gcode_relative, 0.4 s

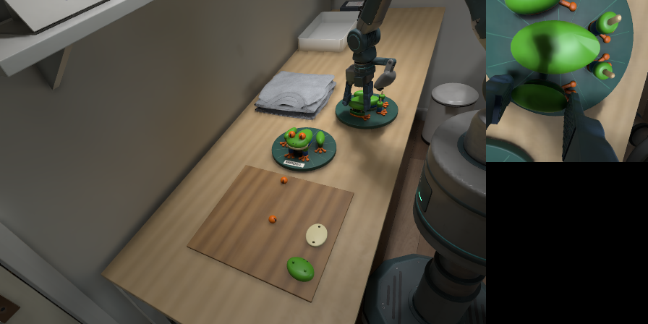R 344 -348 73, -10 5 -99, -93 36 11, 64. Base. Camera 302 673 748, 38 -65 -66, -92 -35 -18

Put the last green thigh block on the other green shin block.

G91 G1 X-2.1 Y0.5 Z-8.7 A-0.4 B-0.1 C0.5 S59.5
